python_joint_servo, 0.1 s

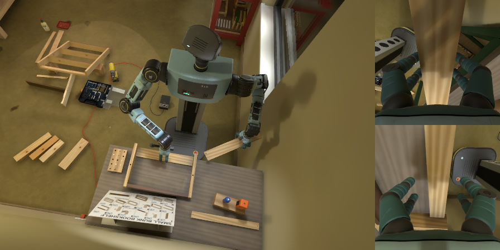R joints 22 33 -54 111 -145 94 55, 371 -124 89, 5 0 -100, -100 -2 -5, 84, tips 19 -50 131, 19 50 131, -19 50 131, -19 -50 131. L joints -53 30 21 131 35 -81 -143, 197 372 70, -1 0 -100, 85 53 -1, 56, tips 19 35 130, 19 -37 131, -19 -37 131, -19 36 131. Torso joints 832. Base. Camera 753 -34 1441, -41 2 -91, -14 99 8
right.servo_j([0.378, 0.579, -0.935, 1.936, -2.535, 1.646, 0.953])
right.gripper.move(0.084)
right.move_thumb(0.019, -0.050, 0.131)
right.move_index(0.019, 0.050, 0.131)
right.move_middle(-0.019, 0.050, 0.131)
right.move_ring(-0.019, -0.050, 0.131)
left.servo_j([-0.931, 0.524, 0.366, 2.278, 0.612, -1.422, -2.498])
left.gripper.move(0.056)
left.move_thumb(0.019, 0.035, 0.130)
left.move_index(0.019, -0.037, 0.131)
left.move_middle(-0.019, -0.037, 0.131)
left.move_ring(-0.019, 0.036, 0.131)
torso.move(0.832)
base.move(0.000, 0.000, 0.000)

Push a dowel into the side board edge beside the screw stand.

right.servo_j([0.340, 0.677, -0.840, 1.949, -2.484, 1.567, 0.965])
right.gripper.move(0.061)
right.move_thumb(0.019, -0.037, 0.131)
right.move_index(0.019, 0.039, 0.131)
right.move_middle(-0.019, 0.039, 0.131)
right.move_ring(-0.019, -0.039, 0.131)
left.servo_j([-0.934, 0.523, 0.370, 2.281, 0.616, -1.421, -2.500])
left.gripper.move(0.041)
left.move_thumb(0.019, -0.009, 0.112)
left.move_index(0.019, 0.025, 0.088)
left.move_middle(-0.019, 0.025, 0.089)
left.move_ring(-0.019, -0.026, 0.090)
